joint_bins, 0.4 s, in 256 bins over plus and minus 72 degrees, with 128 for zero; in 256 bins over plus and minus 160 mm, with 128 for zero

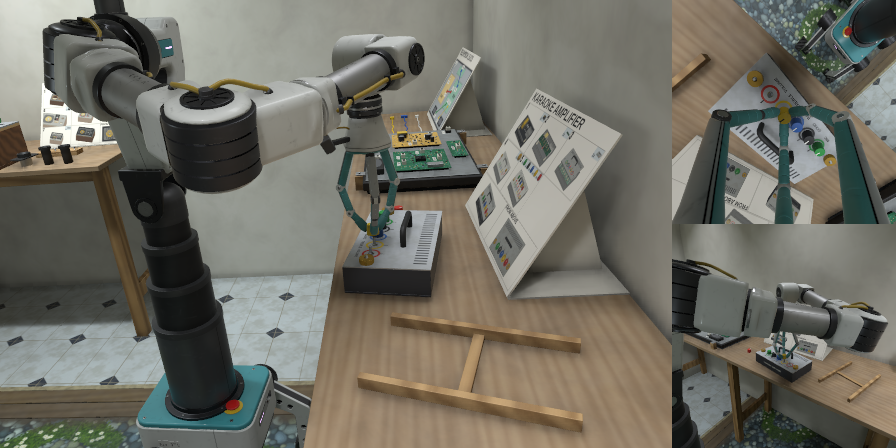R joints 76 44 -74 108 -101 98 139, 465 -124 94, 0 0 -100, -22 98 0, 15, tips 0 -13 197, 12 8 198, -12 7 199. Torso joints 336. Base. Camera 550 -999 471, -16 91 -38, 99 13 -9

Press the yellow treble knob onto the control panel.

125 132 130 129 129 122 126 20 128 128 128 128 128 128 128 128 128 128 128 128 128
